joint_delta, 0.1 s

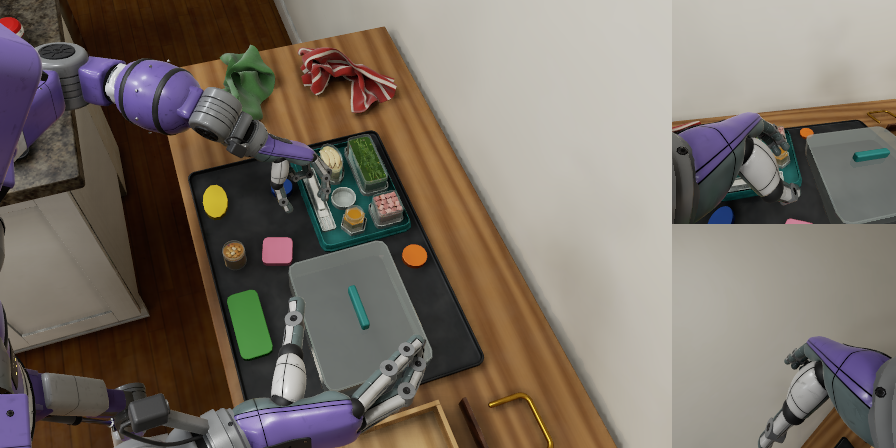R joints 68 68 -6 139 -128 67 -53, 461 -208 1378, 64 75 -13, 76 -64 7, 96, tips 15 -12 123, 21 106 124, 4 106 125, -13 107 122. L joints 67 62 -52 112 56 -50 67, 530 187 1005, 8 -50 -86, -99 -14 -1, 52, tips 15 -14 124, 24 -80 125, 6 -81 125, -10 -41 66. Torso joints 478. Base. Camera 361 -395 1897, 20 49 -85, 95 -32 4

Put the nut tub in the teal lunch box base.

R502500499500500501500500 L479555497532607554381501t500500500i500500500r500500500
